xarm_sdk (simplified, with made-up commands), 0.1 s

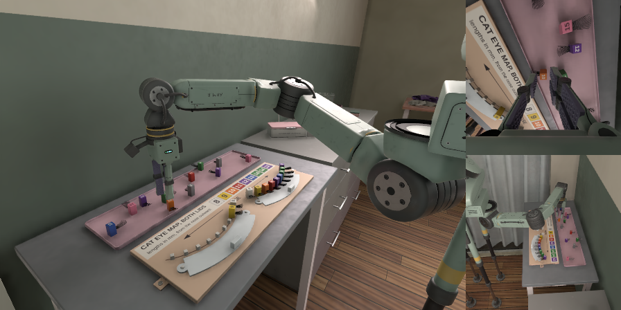R 724 161 56, 0 0 -100, 95 -31 0, 24. Base. Camera 243 509 391, 56 -74 -38, -79 -61 1
arm.set_servo_cartesian([724.3, 161.3, 55.7, -179.8, -0.1, 71.7])
arm.set_gripper_position(167)
base.move(0.0, 0.0, 0.0)

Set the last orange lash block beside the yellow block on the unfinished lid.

arm.set_servo_cartesian([724.2, 161.8, 52.6, -179.8, -0.2, 71.8])
base.move(-0.1, 0.0, 0.0)
